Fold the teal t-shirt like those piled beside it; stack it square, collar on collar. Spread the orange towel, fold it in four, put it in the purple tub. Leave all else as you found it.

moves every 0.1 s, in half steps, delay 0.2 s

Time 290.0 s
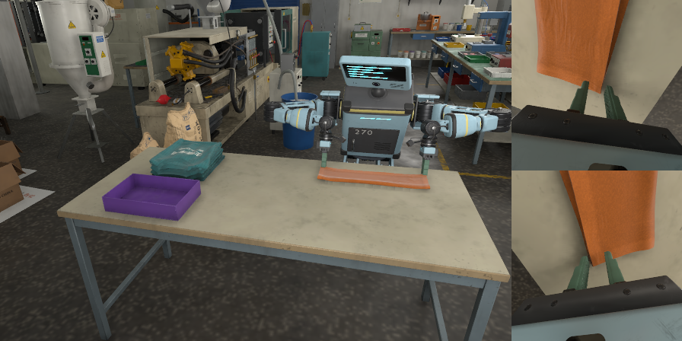C525 R581692665492597475474474407029e519635719 L694692634494597476526525593029e774632648

R498454508504504492500e497478516 L504460504506496504500e513482513
R490454503509506490500e495484518 L506460498510494503500
R480448497509506490500 L507456490512494503500
R474452497509506490500 L507458484514494505500
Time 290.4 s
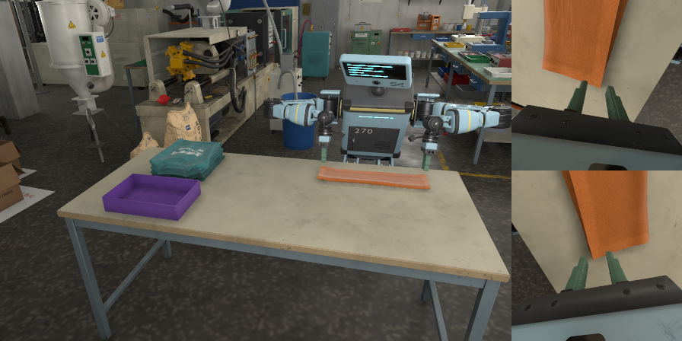C525 R579681666498598480469480407034e518630723 L695683634491598481523521595034e776628650

R470456494506504492503 L507462476512496505503
R470462490506504492500 L507470472508496502500
R480478491 L505484482
hold
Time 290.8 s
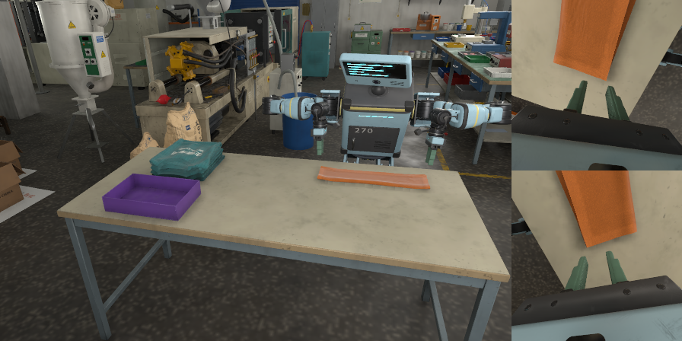C525 R574673664503599484465486407037e518628727 L697676630489599488519514597037e777625652

L500498500500500500500
hold
hold
hold
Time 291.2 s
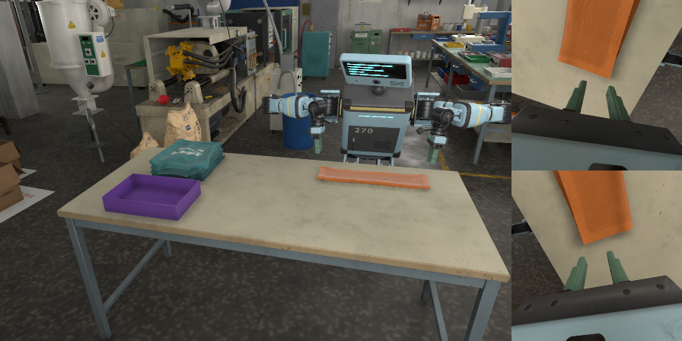C525 R573672664503599485465487407037e518628727 L697675629489599488519514597037e777625652

L498502496504490502500
L498502494506482502500
L496500494506478502500
L496500492506474502500
L496500492508472502500
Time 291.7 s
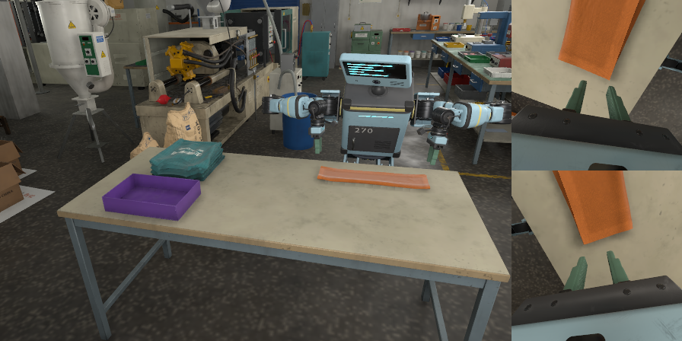C525 R573672664503599485465487407037e518628727 L696675628489599490510511599037e777625651

L496500492508472502500
L496500492508470504500
L496500492508470504500
L496500492508468504500
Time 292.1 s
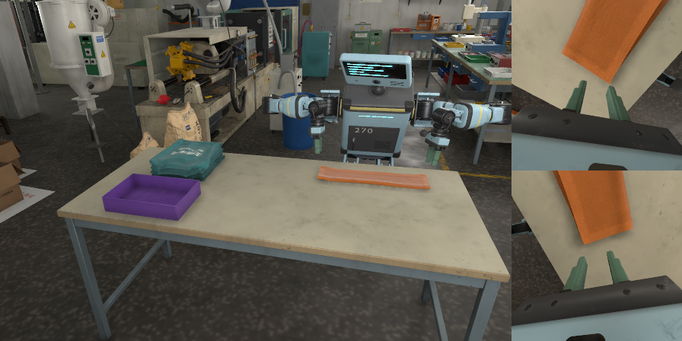C525 R573672664503599485465487407037e518628727 L696675626489599493489506599037e776626650

L494500492508468502503
L494500492510468503500
L494500494510466505500
L496500494508466504500e498496500
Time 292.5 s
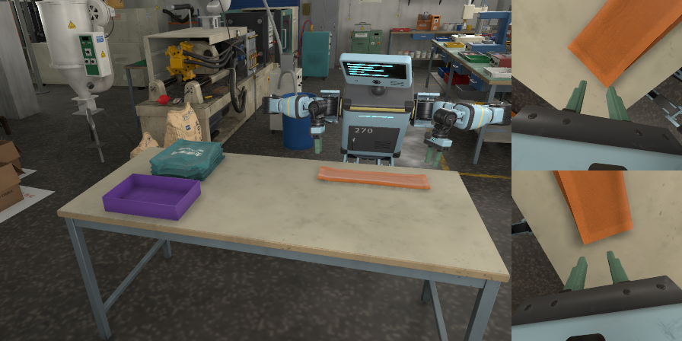C525 R573672664503599485465487407037e518628727 L695675624487599496465499594037e774626649

L496500492508466502500
L494502492508466502500
L496504494508466502500
L498506494508466500500
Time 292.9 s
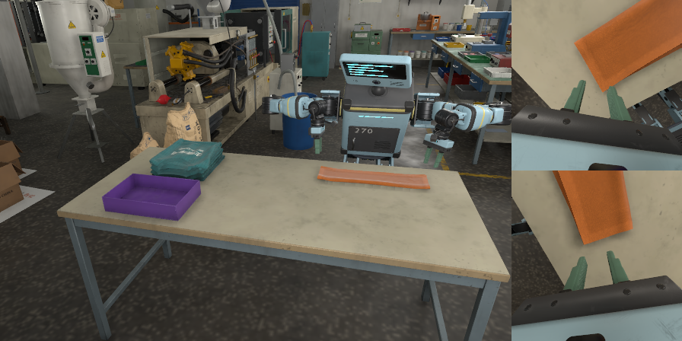C525 R573672664503599485465487407037e518628727 L693675623485599499439491579040e774626648

L496508494510466501500
L496512494508468500500e492496496
L496514494508470500500
L496512496508470500500
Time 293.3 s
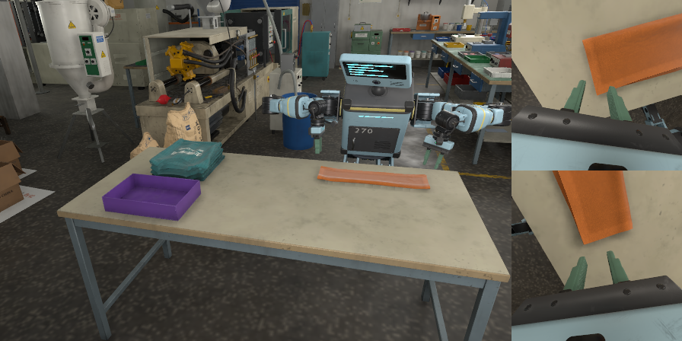C525 R573672664503599485465487407037e518628727 L693677621485599502421487560040e773626648

L496514496508472500500
L496514496506474500500
L498512496506474500503
L498512498506476500500
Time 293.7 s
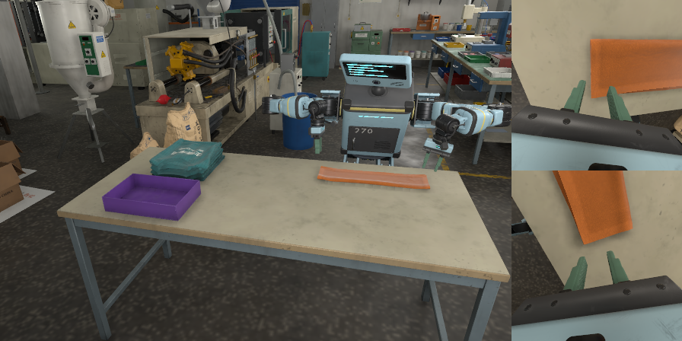C525 R573672664503599485465487407037e518628727 L692680620484599504411484544040e772627647

L498512498504480500500
L498506498502488500500
hold
hold
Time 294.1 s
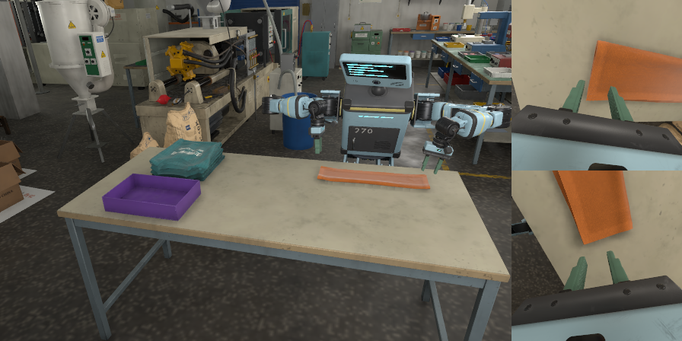C525 R573672664503599485465487407037e518628727 L692682620483598505405482527043e772628646

L500500500500500500500
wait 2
L496514502500500498500
L492530502498502496500
L490538501498502496500
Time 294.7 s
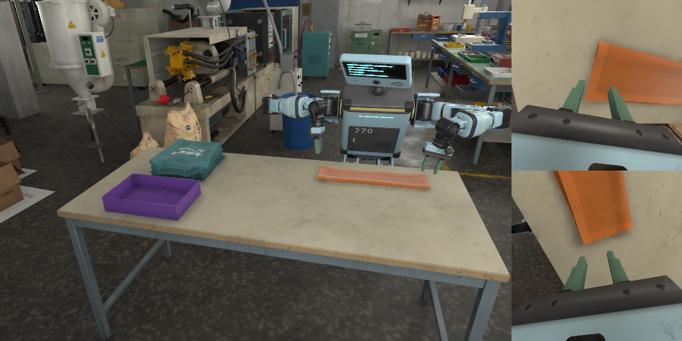C525 R573672664503599485465487407037e518628727 L691684620484599504405483527043e771628646

L490540503498502496500e487502487
L490538503498502496500
L492530502498502496500
L496520502
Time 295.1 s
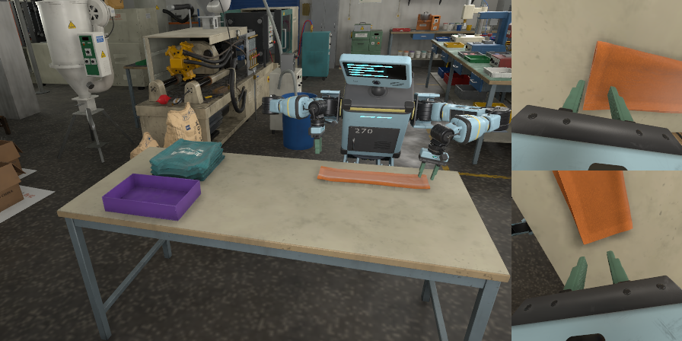C525 R573672664503599485465487407037e518628727 L689692620487599503405487529043e768629643

hold
hold
L500498500500500500497
hold
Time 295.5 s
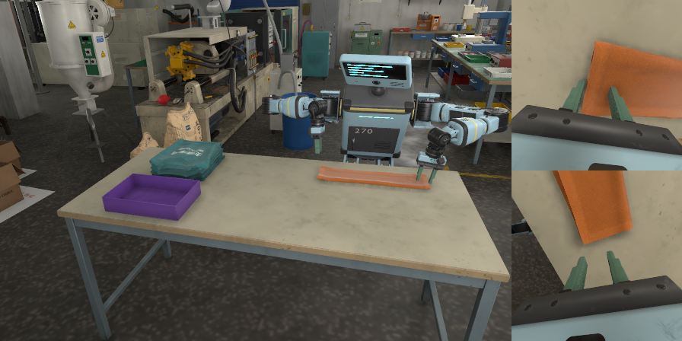C525 R573672664503599485465487407037e518628727 L689694620488599503405488529043e767630643

L500502500
L500506500
L500508500
L498508500
